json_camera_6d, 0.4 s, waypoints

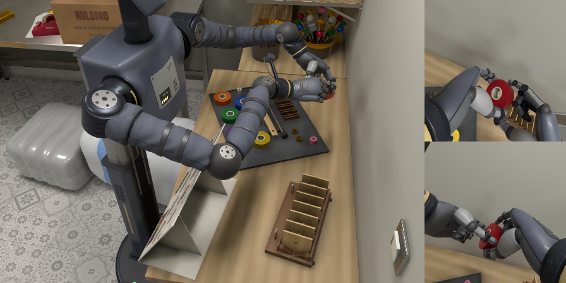R 350 -163 1362, 56 16 81, 82 -17 -54, 48, tips 15 3 125, 15 88 125, 6 44 74, -10 40 66, -21 39 60. L 360 -170 1382, 5 97 -22, -90 -5 -44, 73, tips 15 -2 124, 24 -90 125, 6 -90 125, -10 -42 56, -22 -42 51. Base. Camera 1170, -4 -72 -69
{"right": {"position": [0.350, -0.163, 1.362], "rotation": [-0.055, -0.972, 0.227, 0.824, -0.173, -0.539], "gripper": 0.048, "thumb": [0.015, 0.003, 0.125], "index": [0.015, 0.088, 0.125], "middle": [0.006, 0.044, 0.074], "ring": [-0.010, 0.040, 0.066], "little": [-0.021, 0.039, 0.060]}, "left": {"position": [0.360, -0.170, 1.382], "rotation": [0.440, -0.220, -0.871, -0.897, -0.051, -0.440], "gripper": 0.073, "thumb": [0.015, -0.002, 0.124], "index": [0.024, -0.090, 0.125], "middle": [0.006, -0.090, 0.125], "ring": [-0.010, -0.042, 0.056], "little": [-0.022, -0.042, 0.051]}, "base": [0.000, 0.000, 0.000]}

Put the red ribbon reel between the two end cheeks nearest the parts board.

{"right": {"position": [0.350, -0.159, 1.361], "rotation": [-0.056, -0.972, 0.227, 0.824, -0.173, -0.539], "gripper": 0.031, "thumb": [0.016, 0.018, 0.125], "index": [0.016, 0.072, 0.124], "middle": [0.006, 0.044, 0.071], "ring": [-0.010, 0.040, 0.063], "little": [-0.021, 0.039, 0.057]}, "left": {"position": [0.356, -0.195, 1.391], "rotation": [0.431, -0.216, -0.876, -0.901, -0.055, -0.430], "gripper": 0.091, "thumb": [0.015, 0.007, 0.124], "index": [0.024, -0.101, 0.125], "middle": [0.007, -0.100, 0.125], "ring": [-0.010, -0.041, 0.060], "little": [-0.022, -0.041, 0.054]}, "base": [0.000, 0.000, 0.000]}
